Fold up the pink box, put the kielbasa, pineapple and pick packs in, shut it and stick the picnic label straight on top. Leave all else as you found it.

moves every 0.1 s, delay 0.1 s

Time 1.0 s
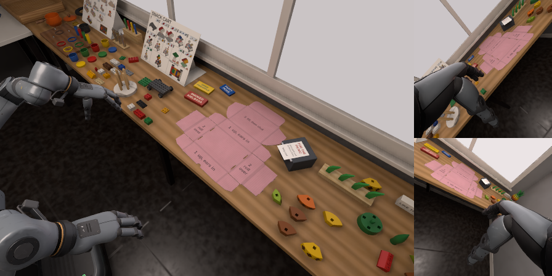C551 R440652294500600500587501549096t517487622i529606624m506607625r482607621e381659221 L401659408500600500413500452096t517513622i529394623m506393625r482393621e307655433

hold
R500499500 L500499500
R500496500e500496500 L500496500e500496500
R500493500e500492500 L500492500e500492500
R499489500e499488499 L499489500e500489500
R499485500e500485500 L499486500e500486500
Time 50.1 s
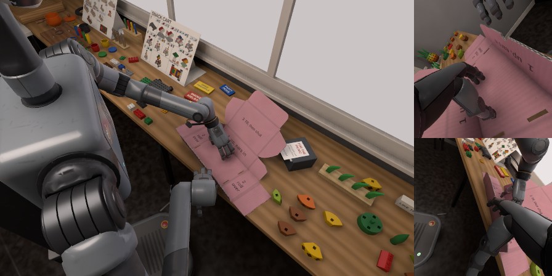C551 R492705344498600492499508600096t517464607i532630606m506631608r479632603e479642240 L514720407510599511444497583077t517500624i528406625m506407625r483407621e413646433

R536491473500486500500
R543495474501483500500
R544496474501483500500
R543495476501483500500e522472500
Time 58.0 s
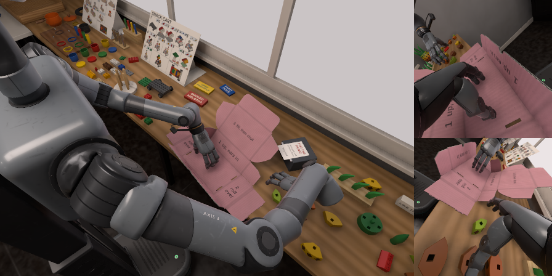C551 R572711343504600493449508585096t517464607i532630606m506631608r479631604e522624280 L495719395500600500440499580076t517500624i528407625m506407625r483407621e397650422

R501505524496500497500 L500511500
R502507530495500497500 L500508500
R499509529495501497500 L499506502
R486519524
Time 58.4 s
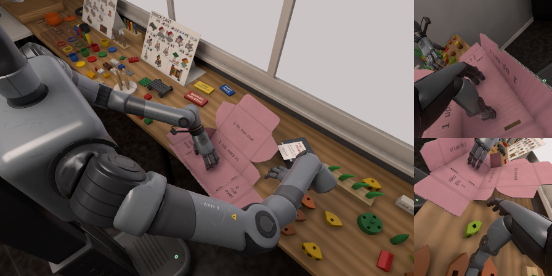C551 R573714353507599487449515585096t517464607i532630606m506631608r479631604e523626289 L496721394501600500440501580075t517500624i528407625m506408624r483407621e397650421

R473526515499500499500
R473511500502500501500
R479491486504500502500 Lm500498501
R478485483505499503500
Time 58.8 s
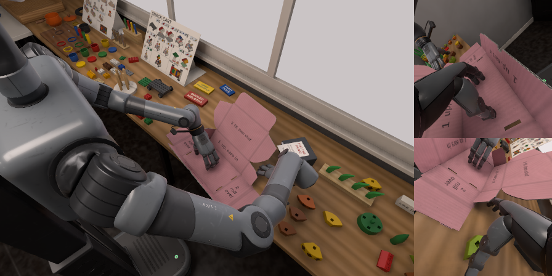C551 R563719356508599487450515585096t517464607i532630606m506631608r479631604e520629289 L496721394500600500440500580075t517499624i528407625m506408624r483407621e397650421

R473487488505499503500e497491463 Lm500497501
R471490495503500502500
R468492501501500501500i500501500
R463497503501500499500 Lm500496501
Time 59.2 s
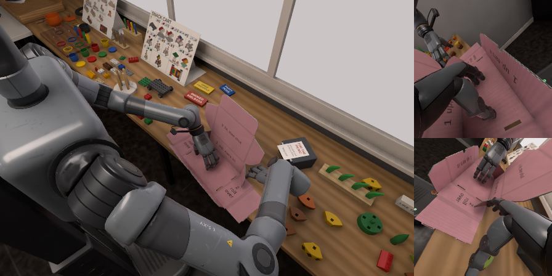C551 R551714352505600492450509586096t517464607i532629607m506631608r479631604e519626272 L496721394501600500440501580076t517500624i528407625m506408624r483407621e397651421

R459504503503500498500
R462509507505499496500
R469512511505499493500 Lt500499500m500495501
R481513517506499492500m500501499 Lm500494501
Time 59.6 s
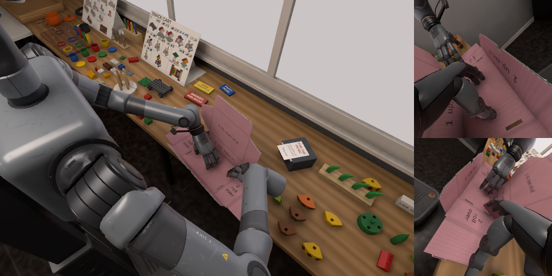C551 R535716354510599497450508586096t517464607i532630607m506631608r480630605e515626264 L496721395501600500440501580076t517500624i528407625m506409624r483407621e397651421

R491513522506499492500
R500513521505500493500 Lm500494501
R504509515504500495500
R505489492498500502500r500501499 Lt500499500m500493501
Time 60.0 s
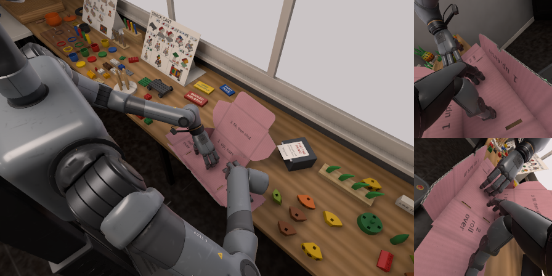C551 R531720362520598504451506587096t517464607i532630607m506631607r480630605e512632265 L496721395501600500440501580076t517500624i528407625m506408624r483407621e397651421

R505470469493500509500
R510470457491500512500r500501499
R513481453491500512500 Lm500493501
R514491451494501508500r500499500
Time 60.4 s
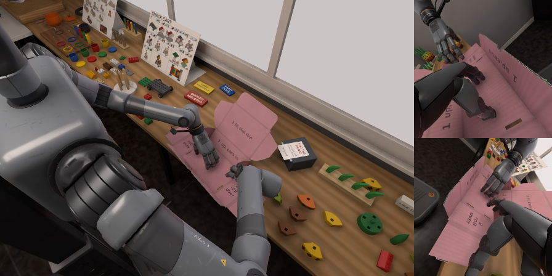C551 R534711350509599496450508586096t517464607i532630606m506631607r479631603e514623260 L496721395501600500440501580075t517499624i528407625m506408624r483407621e397651421

R511498450498503503500r500499501
R501500451500505501500
R490501452500506501500 Lt499500500m500492501
R478504459500505501500e489469476
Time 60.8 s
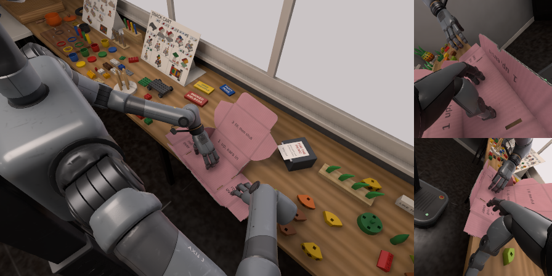C551 R536710331505600493453508588096t517464607i532630606m506631607r480631604e512613249 L496721395501600500440501580075t517499624i528407625m506408624r483407621e397651421

R467507465500505501500e489471480
R462510469500506501500
R461512472500506500500
R458512483500506500500
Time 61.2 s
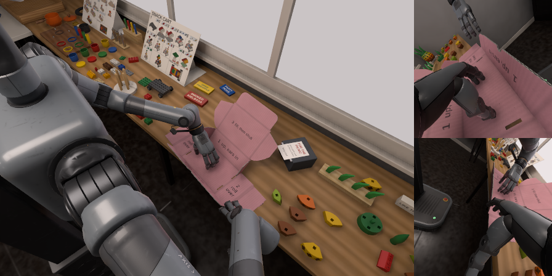C551 R521713313503600493462508592096t517464607i532630606m506631607r480630604e506601240 L496721395501600500440501580075t517499624i528407625m506407625r483407621e397650421

R457511495500505501500 Lm500492500
R473506501501503500500
hold
R500501501 Lt501500500
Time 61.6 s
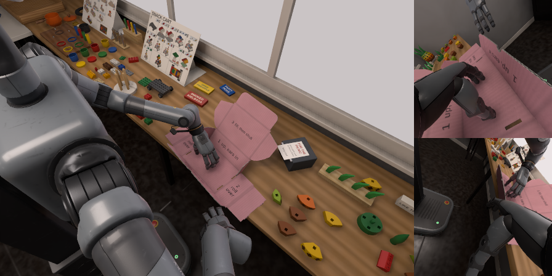C551 R506716310503600494468507595096t517464607i532630606m506631607r480630604e502599235 L496721395501600500440501580077t516499623i528407625m506405624r483407621e397650421

hold
Lm500495501
R501500500
hold
Lm500496501
R501499500
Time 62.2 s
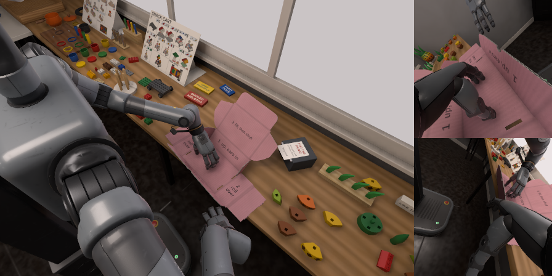C551 R506716310503600494468507595096t517464607i532630606m506631607r480630604e501599235 L496721395501600500440501580077t516500623i528407625m506405624r483407621e397650421

hold
R501500500 Lm500497501
hold
Lt501499500
Re497503498
Re490509494 Lm500497501
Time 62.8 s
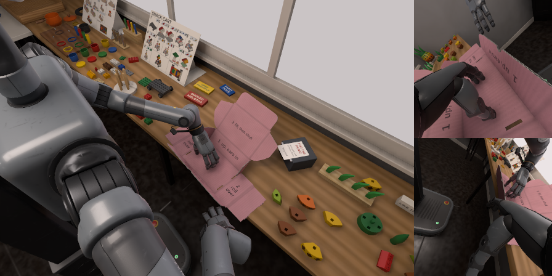C551 R506716310503600494468507595096t517464607i532630606m506631607r480630604e502599235 L496721395501600500440501580077t516500623i528407625m506406624r483407621e397650421

Re485512491 Lm500498501
Re480517490
Re478519490
Re475520490 Lt501498501
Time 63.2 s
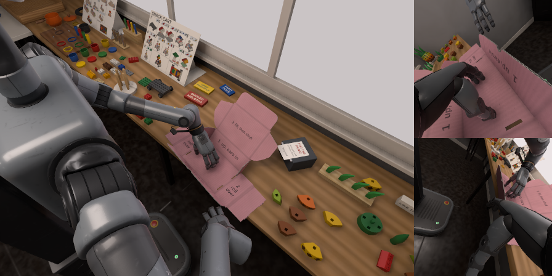C551 R506716310503600494468507594096t517464607i532630606m506631607r480630604e495604232 L496721395501600500440501580077t517500623i528407625m506406625r483407621e397650421

R501501500e473523492 Lm500498501
Re470525493
R501500499499500500500e468527496 Lm500499501
Re476520498
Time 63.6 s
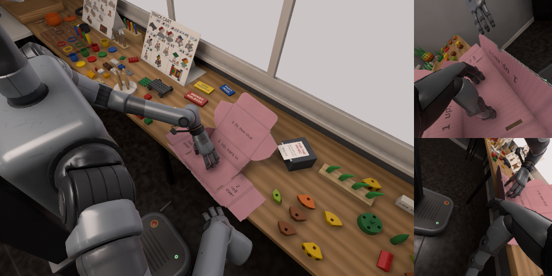C551 R506716310503600494468506594096t517464607i532630606m506631607r480630604e484614228 L496721394501600500440501580077t517500624i528407625m506406625r483407621e397650421

hold
R501501501
hold
hold
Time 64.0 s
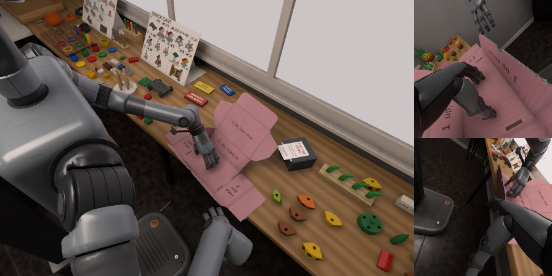C551 R506716310503600493468507594096t517464607i532630606m506631607r480630604e478619228 L496721394501600500440501580077t517500624i528407625m506406625r483407621e397651421

R498510515500499501500 Lm500499501
R498516528500498501500 Lt501498500
R508507527500497500500
R519494519500497500500
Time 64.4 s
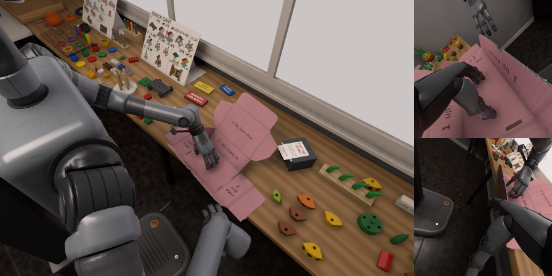C551 R506720316502600493466507594096t517464607i532630606m506631607r480630604e479625231 L496721394501600500440501580077t517500624i528407625m506406625r483407621e397651421

R523488518500496500500
R522487523500495500500r500501499 Lm500500501
R522488531500495500500 Lt500498499
R523490536500495500500
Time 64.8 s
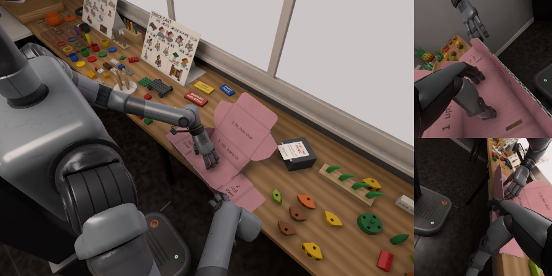C551 R514716325503600493460507591096t517464607i532630606m506631607r480630605e487629238 L496721394501600500440501580076t517499624i528407625m506407625r483407621e397651421

R522494538500495501500 Lm500499500
R517501537499496502500r500502499 Lt499500500
R507506533497496504500r500501500
R497508528496496505500r500499500 Lt499501501
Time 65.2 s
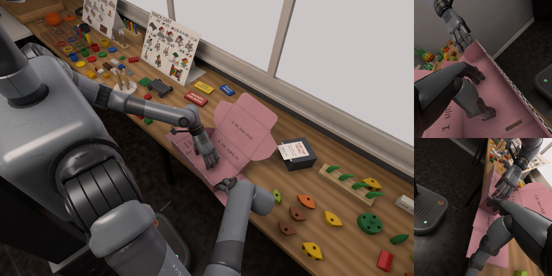C551 R523714340502600493453507588096t517464607i532630606m506631608r479631604e497636251 L496721394501600500440501580075t517498623i528407625m506407624r483407621e397651421

R489509521497496505500r500499500 Lm500500501
R485509513497497505500i500502498
R484509507496498505500
R486506501 Lt499502500
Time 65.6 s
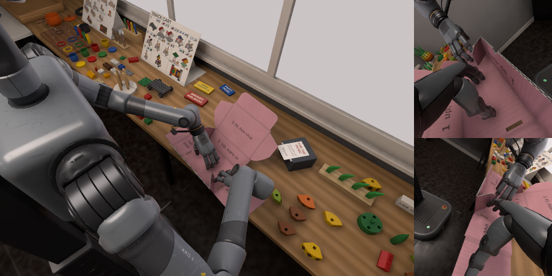C551 R521717349496599488448508585096t517464607i532629607m506631607r480631604e501641261 L496721394501600500440500580074t517498624i528407625m506407624r483407621e397651421

R497494492502503499500
R510482482507508494500 Lt499503500
R517488469510511493500
R514502460511512495500e472485459
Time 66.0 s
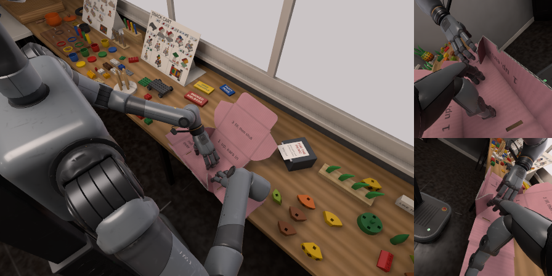C551 R518715346496599490452507587096t517464607i532630606m506631607r479631604e498639256 L496721394500600500440500580074t517498624i528407625m506407625r483407621e397651421

R501511457512511495500 Lt499502499
R485517459514508495500i500499500
R476523464515507494500
R474528469516508493500
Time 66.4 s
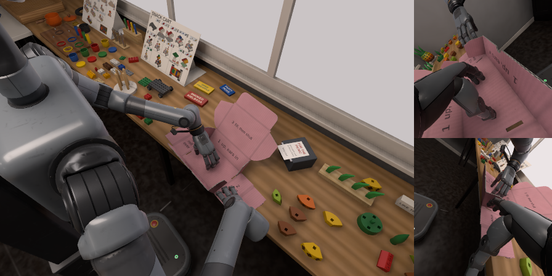C551 R518718330503600509466492594096t517464607i532630606m506631607r479631604e484632239 L496721394501600500440501580077t516501623i528407625m506407624r483407621e397650421

R476534477516508493500
R479541484515508494500 Lt500499500
R486546493513506495500
R493545501509504496500
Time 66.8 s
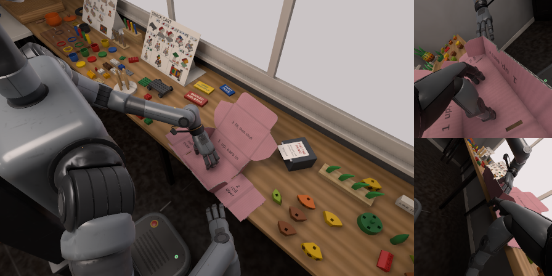C551 R509732320516594531477473593096t517464607i532629606m506631607r479631604e463636235 L496721394501600500440501580078t516501623i528407625m506407624r483407621e397650421

R498528504505502498500 Lt501499501
Lm500500501
Lt501498501
hold
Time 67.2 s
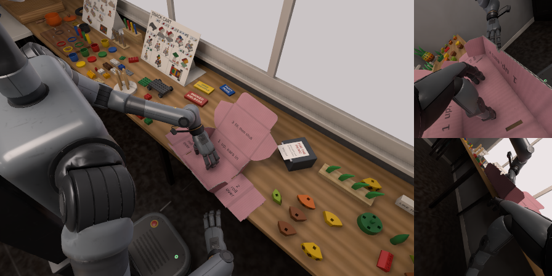C551 R507745320520590539480464591096t517464607i532629606m506631607r479631604e456646244 L496721394501600500440501580077t516501624i528407625m506407624r483407621e397650421

R501501502
R508503508 Lt501497500i500502500m500501500
R516504513 Lt501492501i500505501m500503500
R519502515 Lt501486501i499508501m500505500
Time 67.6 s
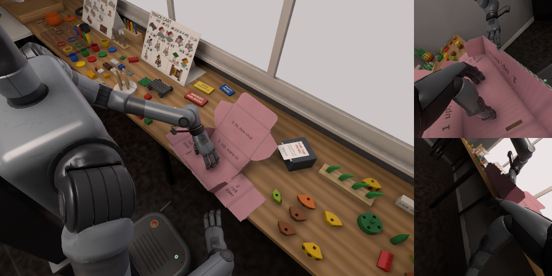C551 R507745321520590539480465591096t517464607i532629606m506631607r479631604e457647245 L496721394501600500440501580077t516500624i528407625m506406625r483407621e397650421

R517499513 Lt501488501i500505501
R510493507 Lt501491500m500503500
R504487502499499499500 Lt501495500i500502500
R505482499498495499500 Lt500498500i500501500
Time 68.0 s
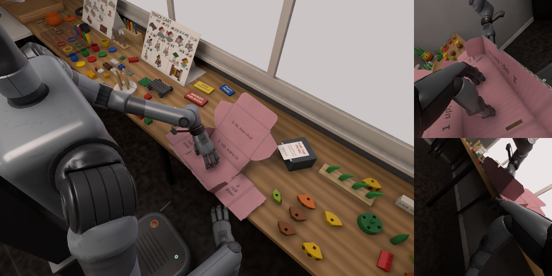C551 R515745326520590539480465591096t517464607i532629606m506631607r480631604e462649248 L496721394500600500440500580070t516496624i527410625m506409624r483407621e398650421

R509480497498490498500r500501500 Lt500499500i500499500m500499500
R511478498497487497500 Lt501500500
R511476501495486497500 Lt500501500
R513473505492481498500e537482494 Lt500502500i500498500
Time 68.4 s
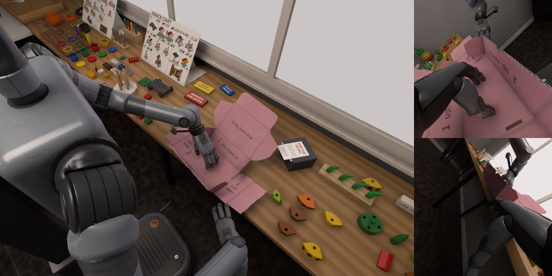C551 R518736325518591538467469589096t517464607i532629606m506631607r480630605e467644243 L496721395500600500440500580069t517495624i527410625m506409624r483407621e398650421

R515473507489476499500r500502498 Lm500498501
R515473508485475500500 Lt500503500
R512476510484478502500r500502498
R512479513485480502500r500502498 Lm500498500
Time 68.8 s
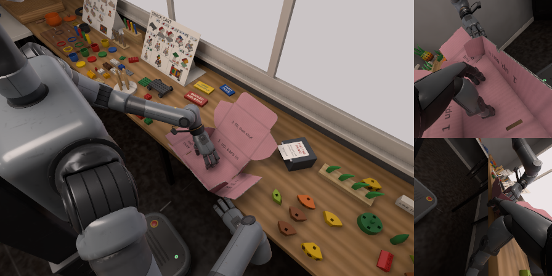C551 R523725327510596527438484577096t517464607i532629606m506631607r480630605e485636243 L496721394500600500440500580070t516495624i528410625m506409624r483407621e398650421

R512482517487482502500
R513486524491489502500
R514490530495496503500
R514493533497500503500r500502499
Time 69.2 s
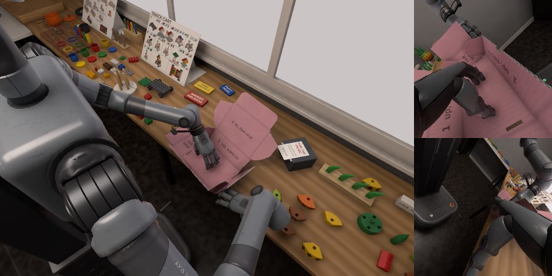C551 R528718333502599511421495561096t517464607i532629606m506631607r480631604e500635253 L496721394500600501440500580071t516496624i528408625m506409624r483407621e398650421

R512494534498503502500
R500497530499512501500
R487499525499520499500
R485501517500515499500
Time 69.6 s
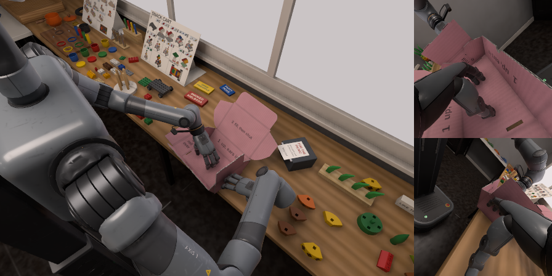C551 R532715345500600507423495564096t517464607i532629606m506631607r480631604e504638263 L496721394500600500440500580071t517496624i528409625m506409624r483407621e398650421

R489501511500506499500i500500501
R495502507i500501500r500503498
hold
Ri500503499m500502499
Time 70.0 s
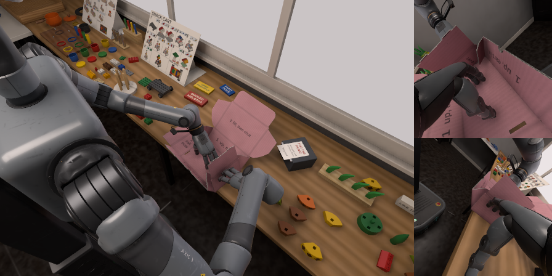C551 R527715351502600506435497576096t517464607i532628607m506630608r479631604e502640261 L496721395500600500440500580073t517499624i527411625m506408624r483407621e397650421

Rm500502499
Ri500503498m500503499
Rr500501499
R499501500i500504497 Li500496499m500499500
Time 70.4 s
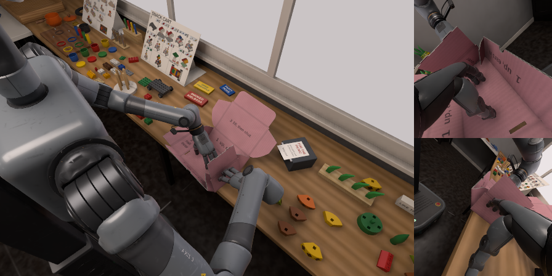C551 R527715351502600506435496576096t517463607i532628608m506631608r479632603e502640261 L496721395500600500440500580073t517499624i527411625m506408624r483407621e397650421

R500498494501500501500r500500499 Lt500510499i501487497m500489498r499490498
R502496484503499502500r500499500 Lt500525493i503471490m500475492r498478493
R503500472504498500500r500498501 Lt500533486i504466483m500464485r497467486
R503504462505499498500 L499502500t501529483i503475486m500470486
